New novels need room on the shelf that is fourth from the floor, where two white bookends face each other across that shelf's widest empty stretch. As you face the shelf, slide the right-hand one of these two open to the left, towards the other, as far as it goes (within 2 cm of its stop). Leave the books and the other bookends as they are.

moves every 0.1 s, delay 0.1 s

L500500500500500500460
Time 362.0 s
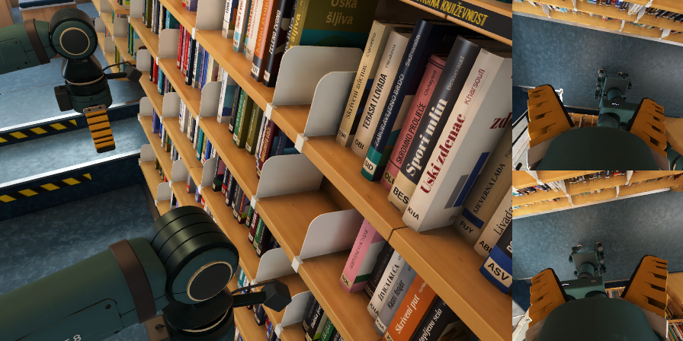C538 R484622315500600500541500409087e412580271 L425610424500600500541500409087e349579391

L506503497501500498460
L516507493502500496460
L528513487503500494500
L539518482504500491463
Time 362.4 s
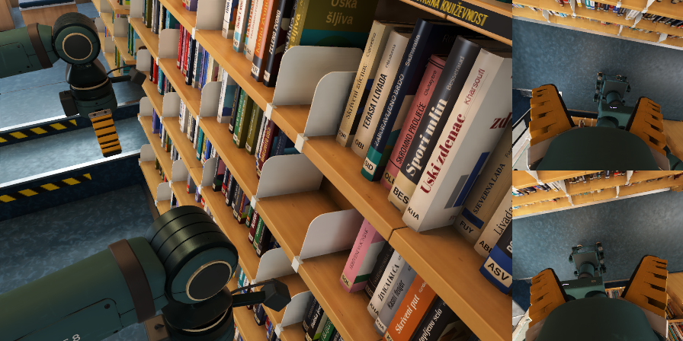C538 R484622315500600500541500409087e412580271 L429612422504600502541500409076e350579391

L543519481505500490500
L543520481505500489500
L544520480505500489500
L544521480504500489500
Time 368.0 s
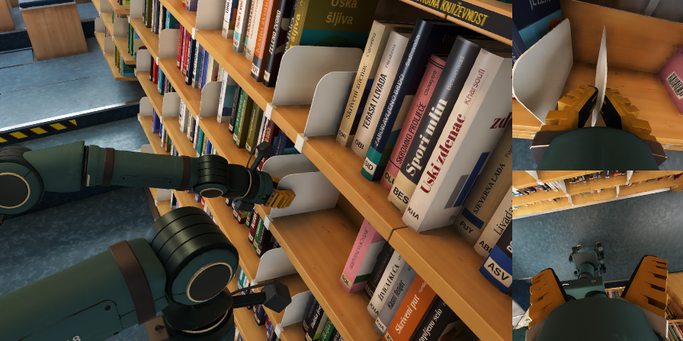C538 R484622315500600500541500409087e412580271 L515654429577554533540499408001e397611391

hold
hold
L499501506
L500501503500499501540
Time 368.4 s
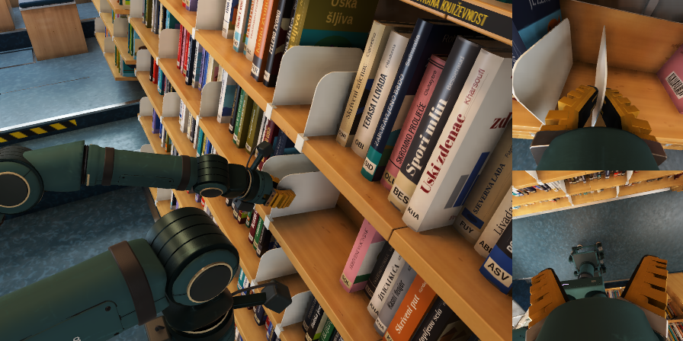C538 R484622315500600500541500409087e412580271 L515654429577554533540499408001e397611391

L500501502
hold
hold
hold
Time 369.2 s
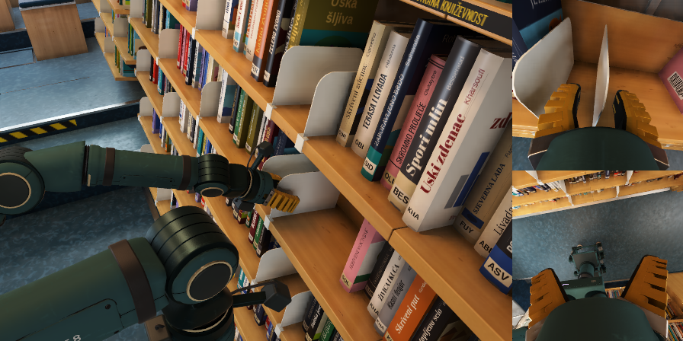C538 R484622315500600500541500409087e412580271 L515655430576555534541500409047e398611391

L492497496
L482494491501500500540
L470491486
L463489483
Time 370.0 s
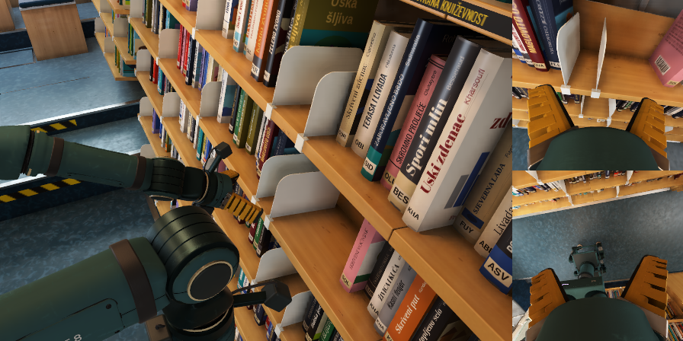C538 R484622315500600500541500409087e412581271 L492648420577554534541500409087e383590378

L490499496
L498500499
hold
L500500500
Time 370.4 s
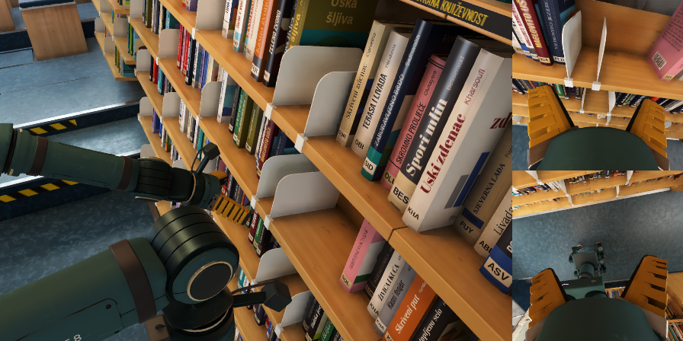C538 R484622315500600500541500409087e412581271 L489647418577554534541500409087e379586373

hold
hold
hold
hold
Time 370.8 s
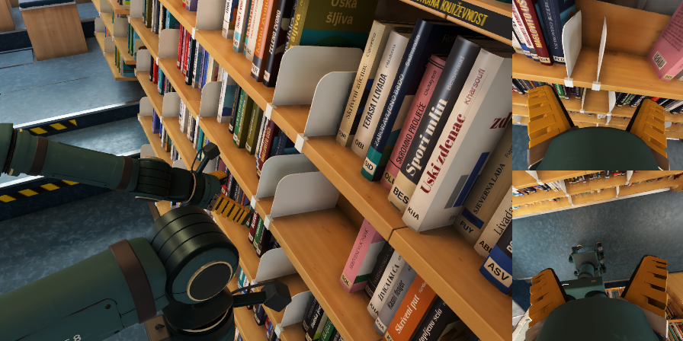C538 R484622315500600500541500409087e412580271 L489647418576555534541500409087e379586374

hold
hold
hold
hold
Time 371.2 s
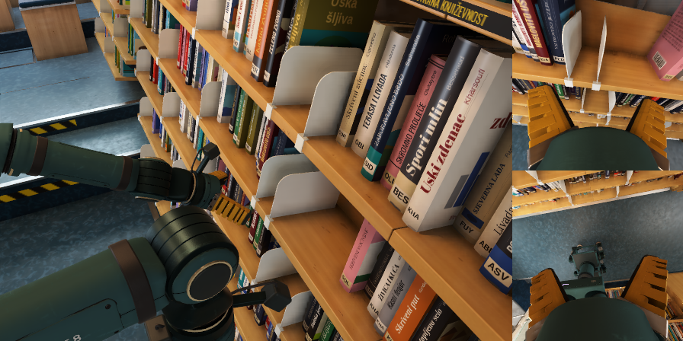C538 R484622315500600500541500409087e412580271 L489647418576555534541500409087e379586374

done
